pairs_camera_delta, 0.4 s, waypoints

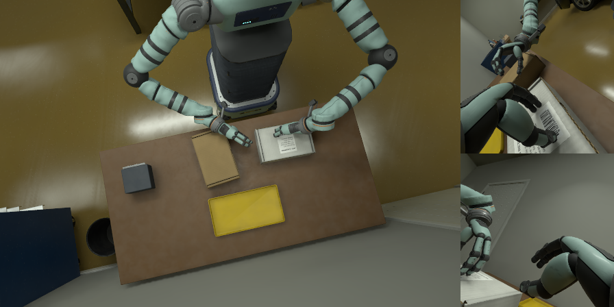R 67 -51 1150, 83 40 39, 21 43 -88, 34, tips 13 16 105, 18 63 106, 4 63 105. L 218 -88 1193, -3 12 99, 97 -22 5, 44, tips 13 -11 105, 17 -68 105, 4 -68 105. Base. Camera 1975, 0 -14 -99

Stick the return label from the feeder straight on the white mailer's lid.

R: position x=-16 y=+5 z=-6 grip=+36 thumb thumb_x=+0 thumb_y=-18 thumb_z=+0 index index_x=+0 index_y=+18 index_z=+0 middle middle_x=+0 middle_y=+18 middle_z=+0 | L: position x=+30 y=-8 z=-32 rotation rx=-0.1 ry=-0.4 rz=+0.0 grip=+27 thumb thumb_x=+0 thumb_y=+14 thumb_z=-1 index index_x=+0 index_y=-13 index_z=+0 middle middle_x=+0 middle_y=-13 middle_z=+0 | base forward=+0 left=+0 turn_left=+0.0
